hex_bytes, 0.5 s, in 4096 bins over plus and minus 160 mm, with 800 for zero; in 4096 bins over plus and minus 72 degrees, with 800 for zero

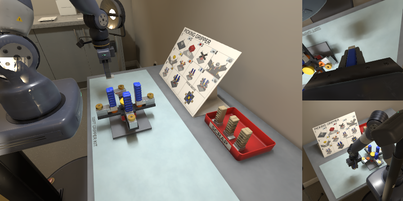R -205 325 640, 0 100 1, -31 -1 95, 21. Base. Camera 466, -2 61 80, 100 3 0

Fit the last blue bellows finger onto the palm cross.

71133B5F47FC7FD1FFD1A800800800
